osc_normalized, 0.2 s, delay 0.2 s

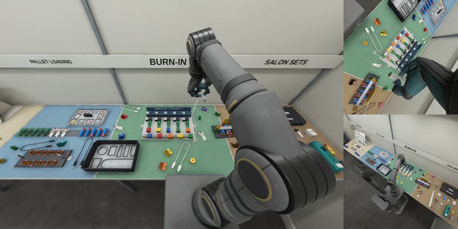R 404 25 391, 10 -70 -71, 32 69 -64, 3, tips 15 26 91, 15 48 92, 6 37 53. Base. Head 0 48. Camera 19 159 698, 67 0 -74, 0 -100 0

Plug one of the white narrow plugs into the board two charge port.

[0.000, 0.000, 0.000, 0.000, 0.000, 0.000, 1.00, 0.000, 0.000, 0.000, 0.000, 0.000, 0.000, 0.000, 0.000, 0.000, 0.000, 0.000, 0.000, 0.000, 0.000]
